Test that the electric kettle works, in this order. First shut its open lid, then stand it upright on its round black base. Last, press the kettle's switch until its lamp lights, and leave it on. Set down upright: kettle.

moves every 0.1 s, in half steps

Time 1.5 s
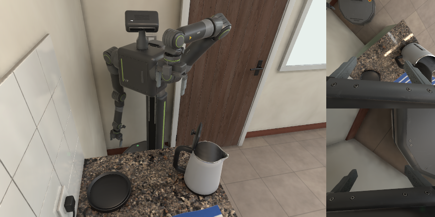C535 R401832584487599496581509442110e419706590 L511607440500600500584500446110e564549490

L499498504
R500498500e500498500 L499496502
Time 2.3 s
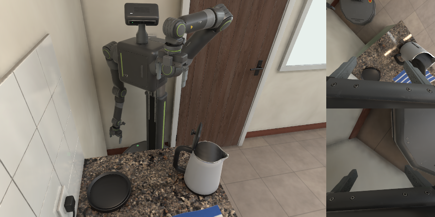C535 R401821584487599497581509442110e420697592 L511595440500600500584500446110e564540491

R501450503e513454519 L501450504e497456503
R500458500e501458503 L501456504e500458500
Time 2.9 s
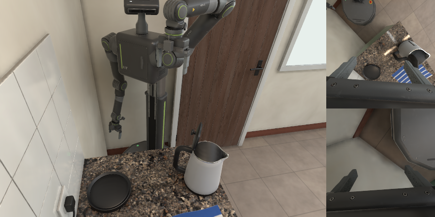C535 R401807584487599497581509442110e422683594 L511581440500600500584500446110e563526491

R499460502e499460497 L501460504e502460501
R501460503e500460500 L501458504e502460501
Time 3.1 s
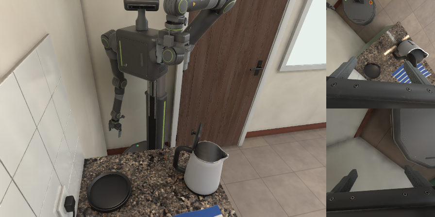C535 R401804584487599497581509442110e422678594 L511578440500600500584500446110e563521491

R500462500e497462497 L499460504e500460500
R500460500e500460500 L499458504e500460500
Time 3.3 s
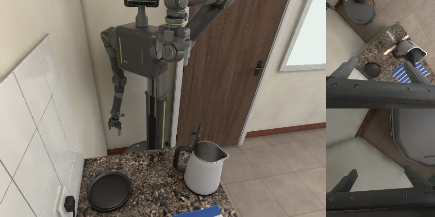C535 R401798584487599497581509442110e422674594 L511573440500600500584500446110e563517491

R498458499e501460503 L501458504e500460500
R501460503e500460500 L501458504e500460500
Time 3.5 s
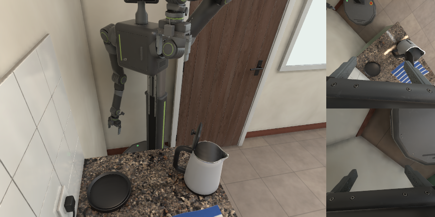C535 R401793584487599497581509442110e422669595 L511568440500600500584500446110e563513491

R501462503e497460497 L501460504e500460500
R499460502e500460500 L499458504e500460500
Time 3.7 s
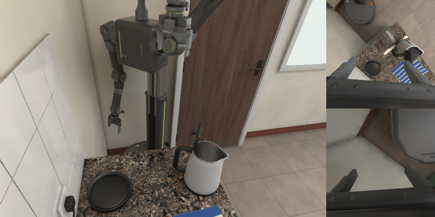C535 R401789584487599496581509442110e422665594 L511564440500600500584500446110e563508491

R499460502e500460500 L499458502e500460500
R499460502e500460500 L499458504e500460500
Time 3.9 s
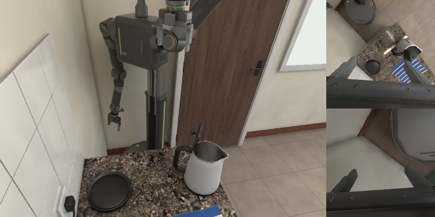C535 R401786584487599497581509442110e422660594 L511560440500600500584500446110e563504491

R500460500e500460500 L501460504e500460500
R499462502e497462495 L501462504e503462499
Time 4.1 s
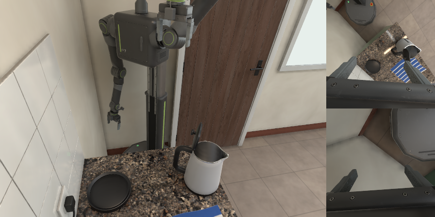C535 R401780584487599497581509442110e422656594 L511555440500600500584500446110e563499491

R499468502e485464480 L501468504e503464497
R499478502e476472469 L499476504e504470495
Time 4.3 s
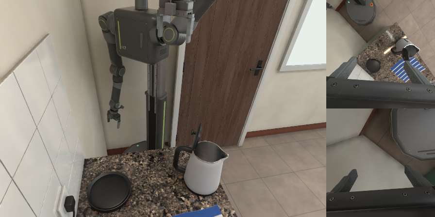C535 R401777584487599496581509442110e421652593 L511551440500600500584500446110e564495491

R500488500e485484480 L499486502e503484497
Re497496497
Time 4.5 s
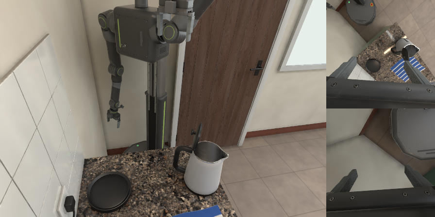C535 R401776584487599496581509442110e419650590 L511551440500600500584500446110e564493490

L501498504
hold
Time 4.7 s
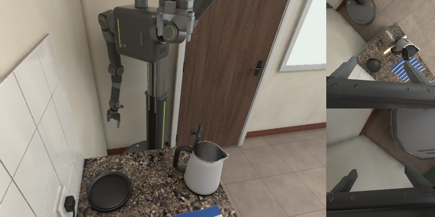C535 R401776584487599497581509442110e419650590 L511551440500600500584500446110e564493490

hold
hold
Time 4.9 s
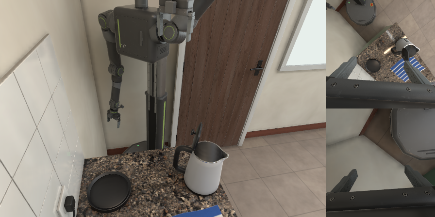C535 R401776584487599496581509442110e419650590 L511551440500600500584500446110e564493490

R499500502 L499498502
L503504497499500497500
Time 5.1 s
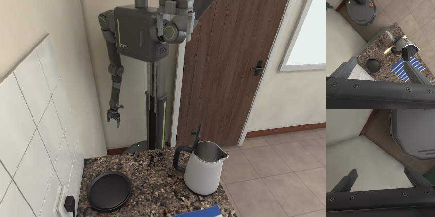C535 R401776584487599497581509442110e419650590 L511551440500600500584500446110e564493490

L509514490497500495500
L518526485496498494500
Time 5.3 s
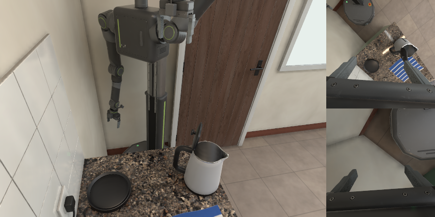C535 R401776584487599496581509442110e419650590 L512553438503600499584497446110e564494489

L525536475494498492500
L531548468493498489500
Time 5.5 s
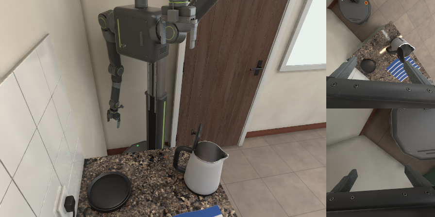C535 R401776584487599496581509442110e419650590 L515558435506600497584493447110e566496486

L533558462489500488500
L533564456487500489500
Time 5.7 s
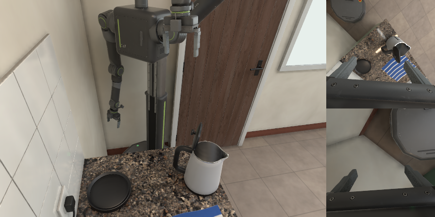C535 R401776584487599497581509442110e419650590 L519565430510599493584487447110e569500481

L534570454485500489500
L532578454482502490500
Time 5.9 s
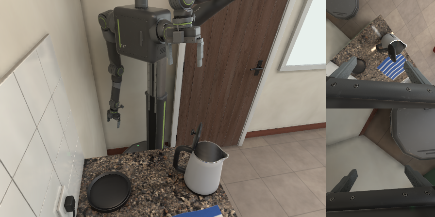C535 R401776584487599497581509442110e419650590 L522571425513598489583483448110e572506476

L527582456480504491500
L521582456478504495500
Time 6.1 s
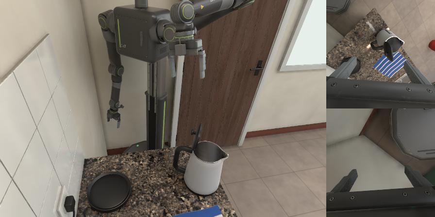C535 R401776584487599497581509442110e419650590 L526583419517596479582475448110e576514470

L511582459475504498500
L503580465474504502500
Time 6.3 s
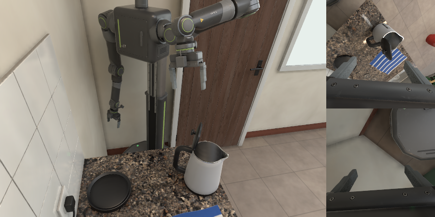C535 R401776584487599497581509442110e419650590 L527593414516594470581470450110e579522466

L497574472473506506500e533594475
L489568475474506510500e533602481
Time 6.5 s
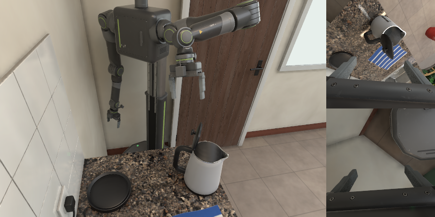C535 R401776584487599497581509442110e419650590 L526599411514592463581468451110e582532464

L485562482473506512500e526592490
L480552489474504515500
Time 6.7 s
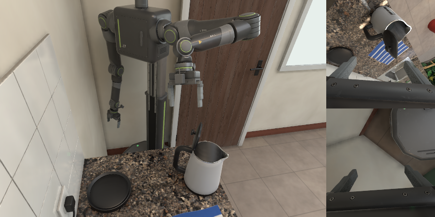C535 R401776584487599497581509442110e419650590 L524608408507587452582467453110e585542462

L477542494476504515500
L475534498478502516500
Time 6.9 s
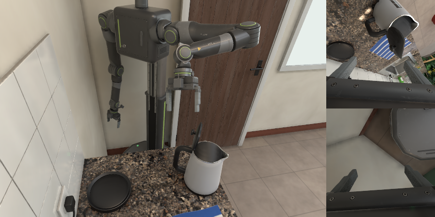C535 R401776584487599497581509442110e419650590 L522612408501583444583468454110e588550462

L477526501480502517500
L480518502482502515500
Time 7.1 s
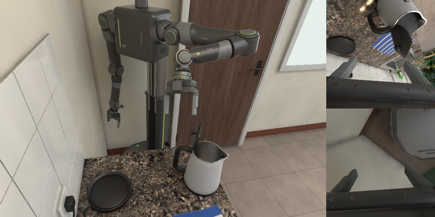C535 R401776584487599497581509442110e419650590 L519615407496579439585470456110e589558464

L482512505485500514500
L485508506488500511500
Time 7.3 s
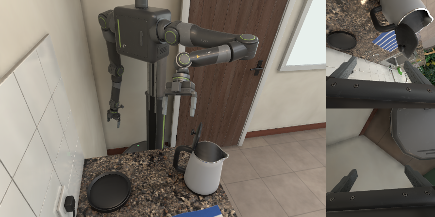C535 R401776584487599497581509442110e419650590 L518617408492575435586472458110e590563465

L490504505491500508500
L494500504
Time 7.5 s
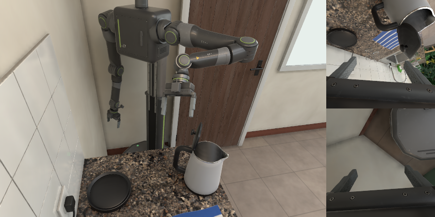C535 R401776584487599497581509442110e419650590 L517617408490573433587473459110e591567466

hold
hold
hold
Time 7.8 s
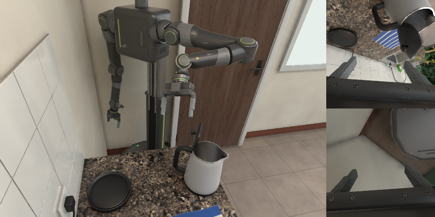C535 R401776584487599497581509442110e419650590 L517617408490573433587473458110e591567466

hold
L499498504
L498496506
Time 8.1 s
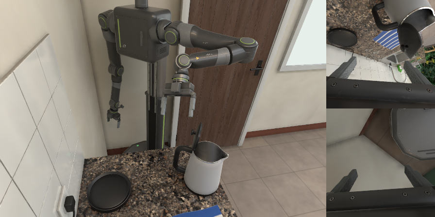C535 R401776584487599497581509442110e419650590 L517617408490573433587473458110e591568466

hold
hold
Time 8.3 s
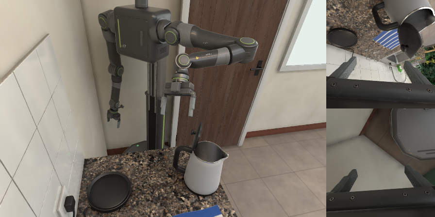C535 R401776584487599497581509442110e419650590 L517617408490573433587473458110e591567466

hold
L500502506494500504460
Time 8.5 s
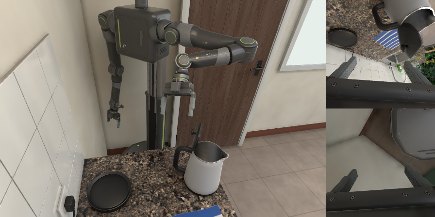C535 R401776584487599497581509442110e419650590 L516617408490573433587473458110e591567466

L499506508491498510460
L498512512487498515460
